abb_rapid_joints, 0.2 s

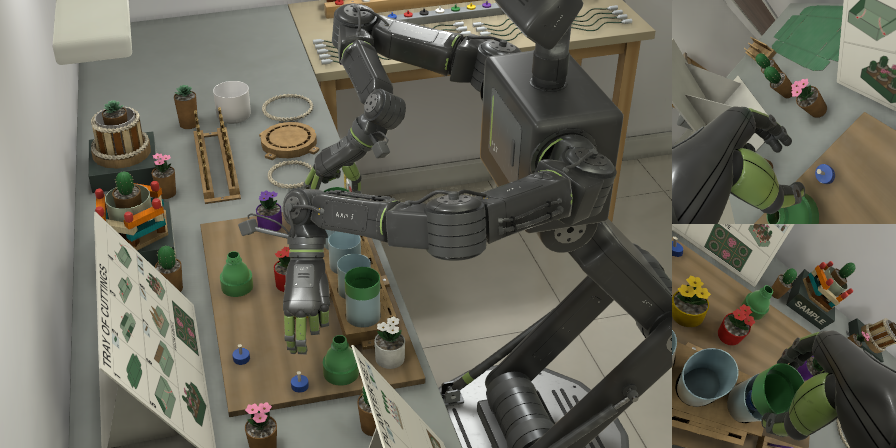R joints 101 36 -99 130 -121 91 -78, 415 -103 156, -1 -2 -100, 99 -13 -1, 56, tips 14 10 124, 23 80 125, 6 82 125, -10 43 56, -22 41 51. L joints 104 31 -114 86 74 -98 127, 554 260 139, 0 0 -100, -25 -97 0, 46, tips 15 -16 124, 23 -77 126, 6 -77 126, -10 -40 66, -22 -39 60. Torso joints 385. Base. Camera 707 1524 1301, -14 -80 -59, -98 20 -4
T_ROB_R: MoveAbsJ [100.6,36.4,-99.1,130.3,-121.1,91.0,-78.0], vmax, fine, tool0;
T_ROB_R: g_MoveTo 55.9;
T_ROB_R: Set_thumb [14.1,10.0,124.5];
T_ROB_R: Set_index [23.3,80.0,125.4];
T_ROB_R: Set_middle [6.3,81.7,125.2];
T_ROB_R: Set_ring [-9.9,43.1,55.7];
T_ROB_R: Set_little [-21.9,41.4,50.6];
T_ROB_L: MoveAbsJ [104.4,31.3,-113.6,85.9,73.9,-97.9,127.4], vmax, fine, tool0;
T_ROB_L: g_MoveTo 45.9;
T_ROB_L: Set_thumb [15.4,-16.4,124.3];
T_ROB_L: Set_index [23.5,-77.2,125.5];
T_ROB_L: Set_middle [6.1,-77.3,125.6];
T_ROB_L: Set_ring [-10.0,-39.8,66.2];
T_ROB_L: Set_little [-21.5,-39.1,59.8];
Set_torso [385.4];
Set_base [0.0,0.0,0.0];

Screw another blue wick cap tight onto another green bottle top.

T_ROB_R: MoveAbsJ [100.2,35.8,-99.7,129.9,-122.1,91.2,-77.8], vmax, fine, tool0;
T_ROB_R: g_MoveTo 41.1;
T_ROB_R: Set_thumb [14.2,25.4,123.4];
T_ROB_R: Set_index [23.4,74.6,124.6];
T_ROB_R: Set_middle [6.2,72.2,123.4];
T_ROB_R: Set_ring [-10.1,43.3,55.6];
T_ROB_R: Set_little [-21.2,40.6,51.3];
T_ROB_L: g_MoveTo 46.1;
T_ROB_L: Set_thumb [15.5,-15.7,124.3];
T_ROB_L: Set_middle [6.4,-78.0,125.5];
T_ROB_L: Set_ring [-10.1,-39.9,66.3];
T_ROB_L: Set_little [-21.3,-39.1,59.8];
